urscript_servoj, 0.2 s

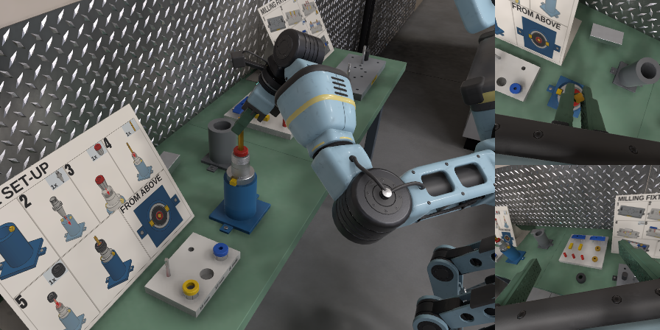R joints 56 101 26 136 -77 57 35, 401 -282 424, 83 38 -40, 41 -91 -1, 110. L joints 115 56 -58 103 -114 98 50, 596 362 244, 52 11 -84, 21 -98 0, 11. Torso joints 366. Base. Camera 198 1066 739, 38 -71 -59, -88 -48 1
servoj([0.9757, 1.7627, 0.4456, 2.3656, -1.3502, 1.0017, 0.6156]) # right
rq_move(0) # right
servoj([2.0099, 0.9807, -1.0171, 1.7904, -1.9898, 1.7175, 0.8681]) # left
rq_move(230) # left
set_torso([0.366])
set_base([0.000, 0.000, 0.0000])

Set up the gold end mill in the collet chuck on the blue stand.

servoj([0.9763, 1.7619, 0.4455, 2.3658, -1.3503, 1.0026, 0.6156]) # right
servoj([1.9990, 0.9850, -1.0185, 1.7969, -1.9939, 1.7086, 0.8722]) # left
rq_move(254) # left
set_base([0.000, 0.000, 0.0001])
